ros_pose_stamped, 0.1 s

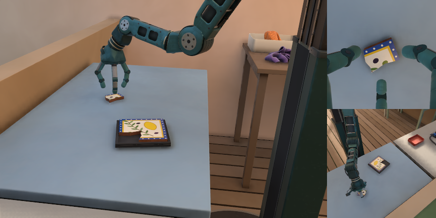R 534 -219 51, 0 0 -100, -98 19 0, 71, tips 0 -44 152, 38 22 152, -38 22 152. Base. Camera 229 915 452, 9 -92 -39, -99 -11 3
pose: {position: {x: 0.5343, y: -0.2188, z: 0.0513}, orientation: {x: -0.638, y: 0.770, z: 0.001, w: 0.001}}
gripper: {position: 0.0712}
thumb: {thumb_x: 0.0000, thumb_y: -0.0441, thumb_z: 0.1524}
index: {index_x: 0.0381, index_y: 0.0220, index_z: 0.1524}
middle: {middle_x: -0.0377, middle_y: 0.0218, middle_z: 0.1524}
base: {forward: 0.0000, left: 0.0000, turn_left: 0.000}

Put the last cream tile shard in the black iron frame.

pose: {position: {x: 0.5344, y: -0.2188, z: 0.0432}, orientation: {x: -0.638, y: 0.770, z: 0.000, w: 0.001}}
gripper: {position: 0.0639}
thumb: {thumb_x: 0.0000, thumb_y: -0.0401, thumb_z: 0.1514}
index: {index_x: 0.0331, index_y: 0.0190, index_z: 0.1514}
middle: {middle_x: -0.0327, middle_y: 0.0188, middle_z: 0.1514}
